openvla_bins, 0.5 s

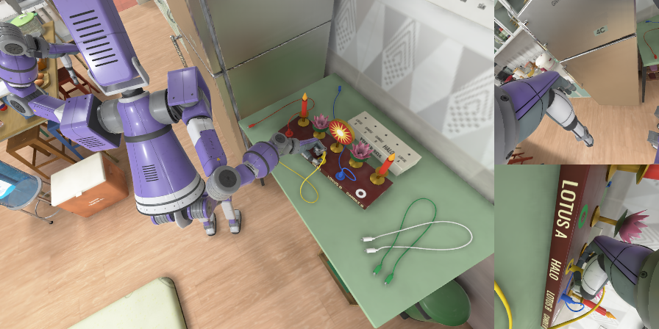R 321 -19 973, 77 64 -3, 58 -67 46, 1, tips 17 35 104, 18 58 108, 6 45 63, -10 43 56. L -620 -362 913, 17 49 85, -50 79 -36, 96, tips 15 12 123, 21 -106 124, 4 -106 125, -13 -107 122. Base. Camera 924, -17 -49 -85

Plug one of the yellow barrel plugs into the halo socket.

128 129 129 128 128 128 0 128 128 128 128 128 128 128 128 128 128 128 128 128 128 128 128 128 128 255 128 128 128 128 128 128 128 128 128 128 128 128 128 128 128
